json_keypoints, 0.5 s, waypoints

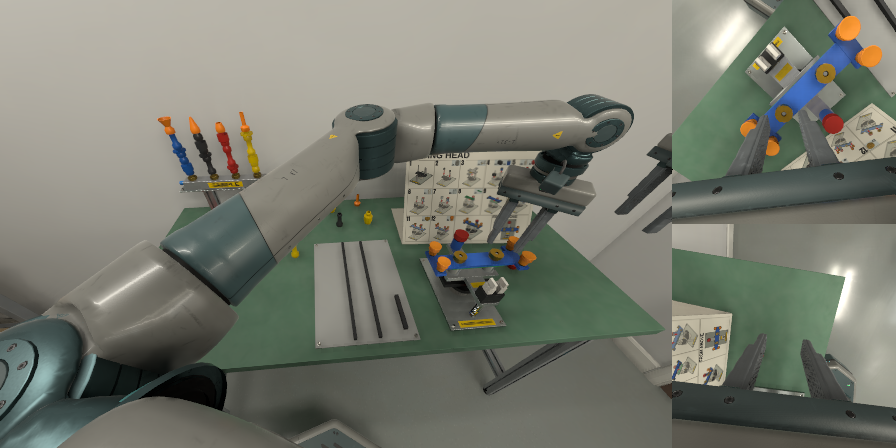R 773 -396 240, 0 0 -100, -86 -51 0, 50. L 628 -151 192, -1 0 -100, 11 99 0, 42. Base. Head 26 42. Camera 133 34 578, 66 33 -67, 44 -90 0
{"right": {"points": [773.2, -395.6, 360.4, 803.6, -377.5, 240.4, 743.0, -413.5, 240.4]}, "left": {"points": [628.6, -151.2, 312.3, 631.4, -120.4, 192.3, 624.3, -182.1, 192.4]}, "base": [0.0, 0.0, 0.000], "head": [0.453, 0.733]}

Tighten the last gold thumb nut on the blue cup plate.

{"right": {"points": [773.0, -394.8, 360.9, 803.3, -376.8, 240.9, 742.6, -412.8, 240.9]}, "left": {"points": [573.6, -92.4, 389.5, 577.9, -47.7, 269.4, 567.7, -137.2, 269.5]}, "base": [0.0, -0.3, -0.001]}
